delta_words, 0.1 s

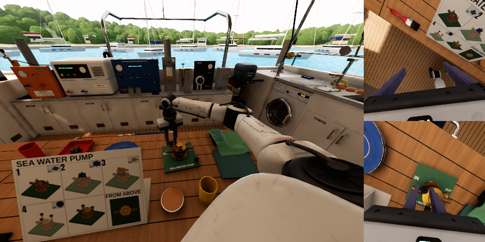R -61 488 527, 0 100 0, 90 0 44, 35. L -468 286 0, 0 100 0, 69 0 72, 128. Base. Head -46 33. Camera 596, 0 54 84, 100 0 0

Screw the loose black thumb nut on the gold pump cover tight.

R right 0 close 35
